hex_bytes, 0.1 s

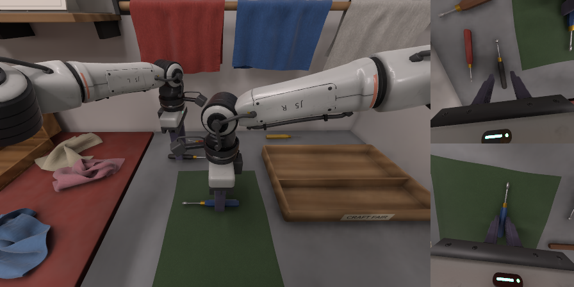R 12 395 266, 0 100 0, 0 0 100, 18. L -118 375 456, 0 100 3, -6 3 -100, 47. Base. Camera 411, 0 60 80, 100 0 0

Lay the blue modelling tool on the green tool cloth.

800800800800800800C80800801832800800800A65800800800
